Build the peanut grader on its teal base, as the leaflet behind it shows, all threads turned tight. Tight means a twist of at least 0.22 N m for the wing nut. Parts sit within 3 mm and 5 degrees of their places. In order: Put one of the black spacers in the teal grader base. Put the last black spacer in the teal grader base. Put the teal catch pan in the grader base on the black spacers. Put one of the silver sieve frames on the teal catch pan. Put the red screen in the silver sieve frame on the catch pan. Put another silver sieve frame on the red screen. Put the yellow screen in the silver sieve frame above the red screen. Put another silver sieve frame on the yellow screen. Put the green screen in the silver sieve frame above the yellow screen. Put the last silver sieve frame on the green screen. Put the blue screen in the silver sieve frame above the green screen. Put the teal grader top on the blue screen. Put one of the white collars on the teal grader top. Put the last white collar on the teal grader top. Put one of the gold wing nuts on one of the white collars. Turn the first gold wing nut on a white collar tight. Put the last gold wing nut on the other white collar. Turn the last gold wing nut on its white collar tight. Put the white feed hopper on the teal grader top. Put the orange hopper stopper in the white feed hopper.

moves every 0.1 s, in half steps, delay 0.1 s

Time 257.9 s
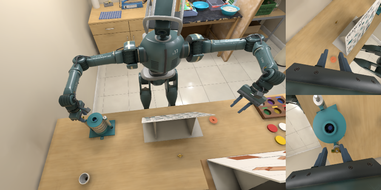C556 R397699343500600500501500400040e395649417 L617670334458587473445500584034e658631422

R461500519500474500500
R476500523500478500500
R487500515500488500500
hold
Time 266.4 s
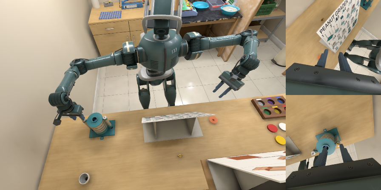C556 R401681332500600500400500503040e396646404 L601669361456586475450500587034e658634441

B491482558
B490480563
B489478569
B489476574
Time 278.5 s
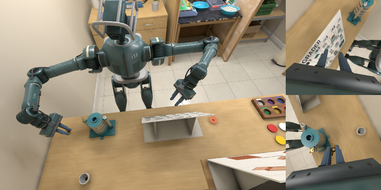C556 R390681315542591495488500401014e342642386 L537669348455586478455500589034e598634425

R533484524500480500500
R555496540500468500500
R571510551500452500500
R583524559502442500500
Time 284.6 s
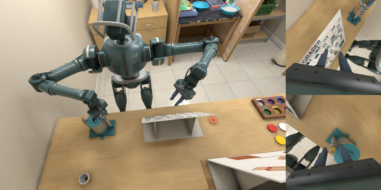C556 R429697344504600498447500415040e355638369 L537669348455586478455500589034e598634425

R481502540503476504500
R487500539500474500500
R500500531500474500500
R515500524500474500500e509494494
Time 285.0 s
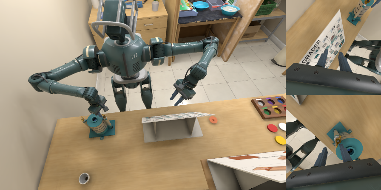C556 R426698352500600500462500407040e355638370 L537669349455586478455500589034e598634425

R526502517500474500500e519490484
R536500507500472500500
R536500495502472500500
R531500482502472500500
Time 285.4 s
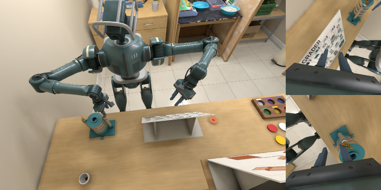C556 R432698355499600500482500402040e358636367 L537669349455586478455500589034e598634425

R517500472500474500500
R500500469500474498500
R486500468500474498500
R470502471498474500500
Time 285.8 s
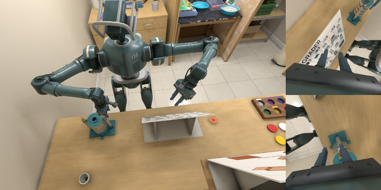C556 R434698349500600501502501400040e362637364 L537669349455586478455500589034e598634425

R459502479498474500500
R452500493500474500500
R454500505500474500500
R464500515500474500500
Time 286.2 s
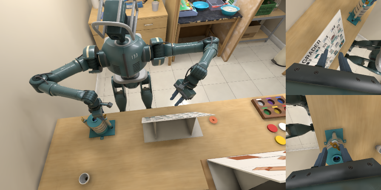C556 R425698346500600500522500403040e356639368 L537669348455586478455500589034e598634425

R476500523500474502500
R492500530500474502500
R508500531500474500500e500492502
R521500526500474500500
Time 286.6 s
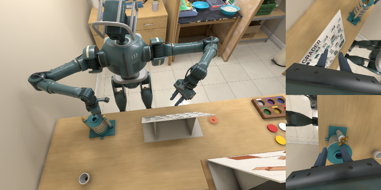C556 R422698351500600500542500409040e351640373 L537669348455586478455500589034e598634425

R532500518500474500500
R536500507502472500500
R531500494502472500500
R522500477500474500500
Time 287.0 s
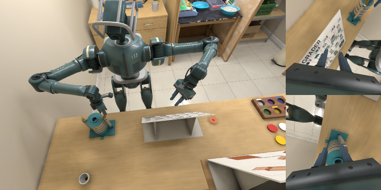C556 R428698354500600500559500419040e355638370 L537669349455586478455500589034e598634425

R510500467500474500500
R496500460500474500500
R482500459500474500500
R468500461500474500500
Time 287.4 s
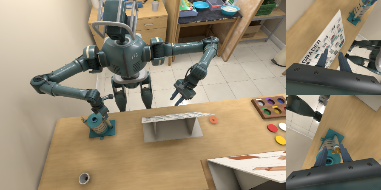C556 R429698347499600501574501433040e358639367 L537669349455586478455500589034e598634425

R462502473500474500500
R463502489498474500500
R466500503498474500500
R472500516500474500500
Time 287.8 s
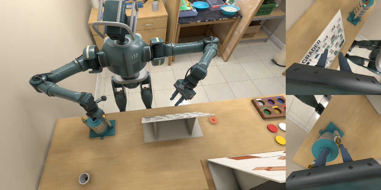C556 R422698342500600500586500450040e354640370 L537669348455586478455500589034e598634425

R483500528500474500500
R499500535500474500500
R512500532500474502500
R521500526502472502500e508488490
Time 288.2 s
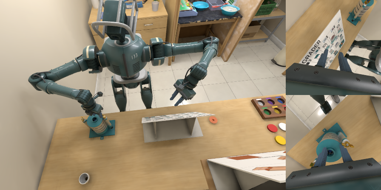C556 R419698348500600499595500468040e350641375 L537669348455586478455500589034e598634425

R527500515502472500500e519488482
R531500500500474500500
R529500484500474500500
R524500469500474500500
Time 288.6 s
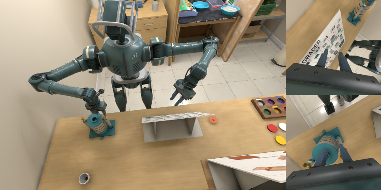C556 R425698350499600500599501488039e353640371 L537669348455586478455500589034e598634425

R516500458500474498500
R503500451500474498500
R492500451500474500500
R481500463500474500500
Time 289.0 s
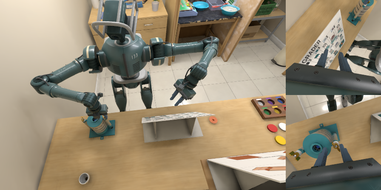C556 R427698341500600501600500509040e357640367 L537669349455586478455500589034e598634425

R473500479498474500500
R468500494498474500500
R469502508500474500500
R474502523500474500500
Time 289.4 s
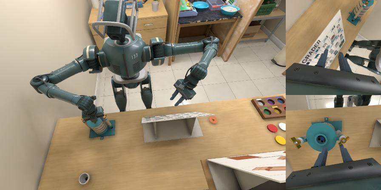C556 R421698338500600500596500529040e355641369 L537669348455586478455500589034e598634425

R486500531500474502500
R497500535500474502500
R505500527500478500500
R505500515
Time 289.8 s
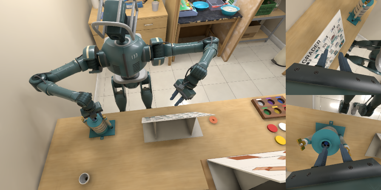C556 R419698344500600500588501547040e351642373 L537669348455586478455500589034e598634425

hold
hold
R515500505502488500500
R530500506502476500500e520488480
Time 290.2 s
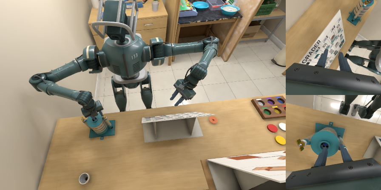C556 R420698345500600500586500550040e351642373 L537669348455586478455500589034e598634425

R540500496500472500500e527486472
R542500484500472500500e534496467
R537500470500474500500e536500466
R528500466500476498500
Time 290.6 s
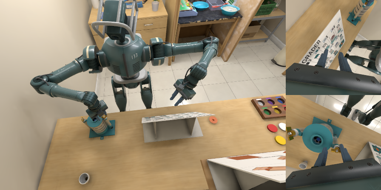C556 R427699344499600501574500567040e356640368 L537669349455586478455500589034e598634425

R513500493500484498500
R497500525
R492498524
R498500509
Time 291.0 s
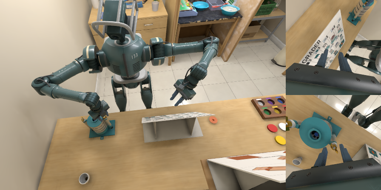C556 R429698344500600500567500574040e359641366 L537669349455586478455500589034e598634425

hold
hold
R500500500500500500460
hold
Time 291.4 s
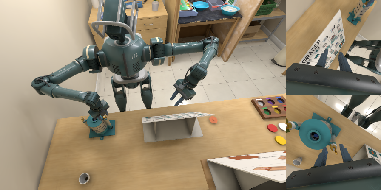C556 R429699344500600500568500574038e358641366 L537669349455586478455500589034e598634425

hold
hold
hold
hold
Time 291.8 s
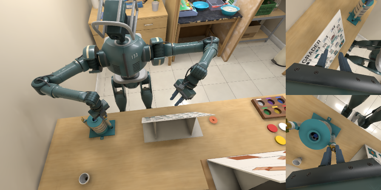C556 R429699344500600500567500574014e358641366 L537669349455586478455500589034e598634425

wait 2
R498500498498544500500
R498500498498588500500
R498500498500602500500e500490502
R498500498500604500500
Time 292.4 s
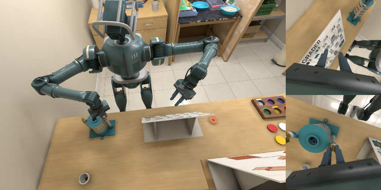C556 R429699344500600500587500549014e358641366 L537669349455586478455500589034e598634425

R498500498498604500500
R498500498498604500500
R498500498500604500500e500490502
R498498498500604500500
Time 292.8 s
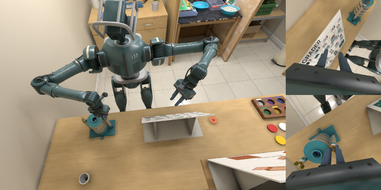C556 R429699344500600500596500473014e358640366 L537669349455586478455500589034e598634425

R498498498498606500500
R498498498498606500500
R498498498498604500500
R498498498498604500500e498490502
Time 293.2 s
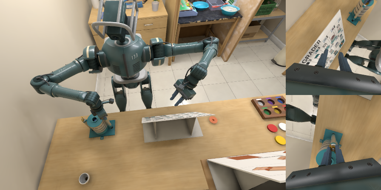C556 R429699344500600500549500413014e358639366 L537669348455586478455500589034e598634425

R498498498498604500500
R498498498500600500500
R498498498500576500500
R498498498498552500500
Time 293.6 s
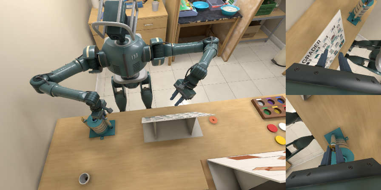C556 R429699344500600500476500403014e359637366 L537669348455586478455500589034e598634425

R500500500500484500500
hold
hold
hold
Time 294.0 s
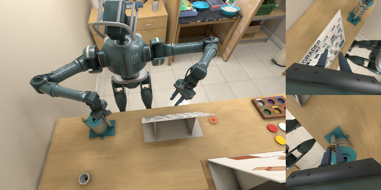C556 R429699344500600501470501405014e358638366 L537669349455586478455500589034e598634425

hold
R500500500500528500500
R500500500500554500500
R500500500500544500500
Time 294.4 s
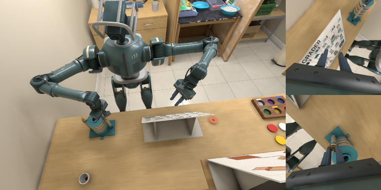C556 R429699344500600501458501409014e358638366 L537669349455586478455500589034e598634425

hold
hold
hold
R500500500500504500518
Re498490502
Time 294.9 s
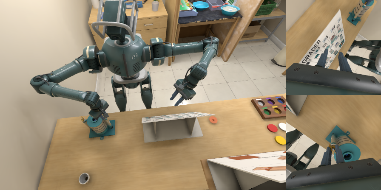C556 R429699344500600501447501415014e358638366 L537669348455586478455500589034e598634425

hold
hold
hold
hold
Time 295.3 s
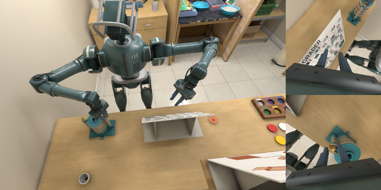C556 R429699345501600501446501416032e359637367 L537669349455586478455500589034e598634425

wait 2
R500490498
R499474496
R491466477498502498540
R482466449497506494540
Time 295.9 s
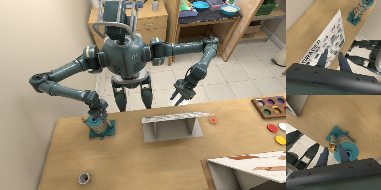C556 R429695344501600500446501416032e359636367 L537669349455586478455500589034e598634425

R472476418494512489540
R465496397489518486532
R462514389487522486500
R461524383485524485500
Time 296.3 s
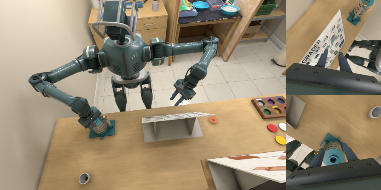C556 R423692325509599494437501422064e356637369 L537669349455586478455500589034e598634425

R463532383480526483500e498520498
R464538387478526482500e501518496
R464542389478526484500e506524491
R462548389478526484500
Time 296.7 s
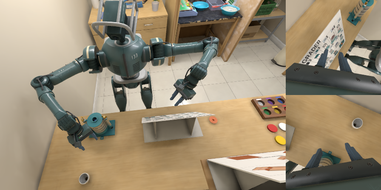C556 R415699299519596478423501436074e356641368 L537669349455586478455500589034e598634425

R465554393477526486500
R465560395475526487500
R466566401477524488500
R470572410480522492500
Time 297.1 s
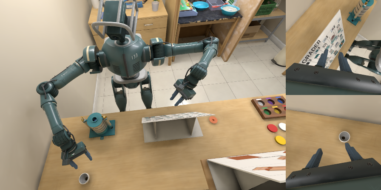C556 R407711276523588459412501452074e360649364 L537669349455586478455500589034e598634425

R477576425482518493500
R483572446487512496500
R490560467491508498500
R497542484
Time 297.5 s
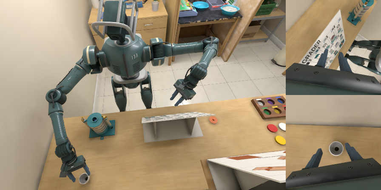C556 R401726261521583448407500463074e368660359 L537669348455586478455500589034e598634425

R501524496
R502510500
hold
R500502500
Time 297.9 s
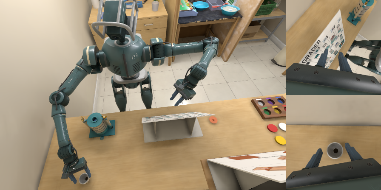C556 R401730260521582446407500464074e371664358 L537669349455586478455500589034e598634425

hold
hold
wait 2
R498508502
R496518501500502500500
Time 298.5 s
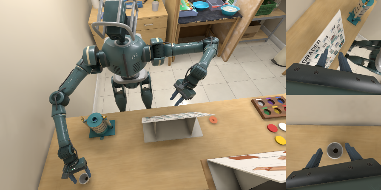C556 R401731260521582446407500464074e371664358 L537669349455586478455500589034e598634425

R496530501
R500532500
R498524500
R498516500
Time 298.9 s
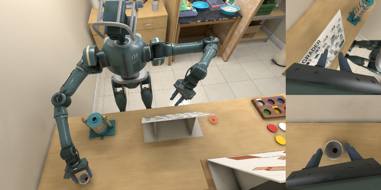C556 R401737260520582446406500465074e372667358 L537669348455586478455500589034e598634425

R500506500
R502502500
hold
R500500500500500500460
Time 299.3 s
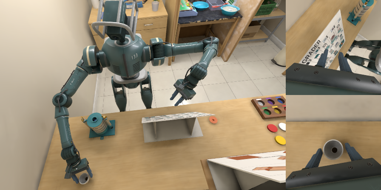C556 R400738260520582446406500465074e373668358 L537669349455586478455500589034e598634425

R500500500500500500460
R500500500500500500460
R500500500500500500460
R500500500500500500490
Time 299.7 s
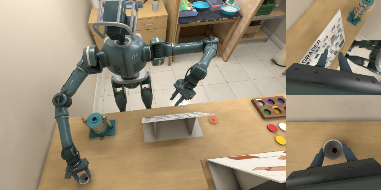C556 R401738260520582446406500465056e373668358 L537669349455586478455500589034e598634425

R500500500500500500490
R500500500500500500490
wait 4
R501486504500498500500
R500468510500494500500
R502448530500480500500
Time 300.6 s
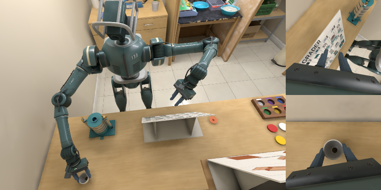C556 R401736260521582446407500464055e372667358 L537669348455586478455500589034e598634425

R503436555502464500500
R504424573502448500500
R506424582502438500500
R507424586502430498500
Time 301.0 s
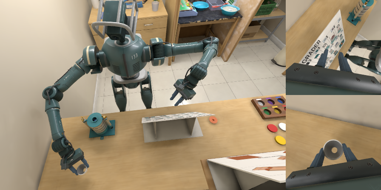C556 R401722273535582455422499438055e360661365 L537669349455586478455500589034e598634425

R507428588502426498500
R507432586502426500500e474478525
R505434587502426500500e483474516
R503436589502426500500
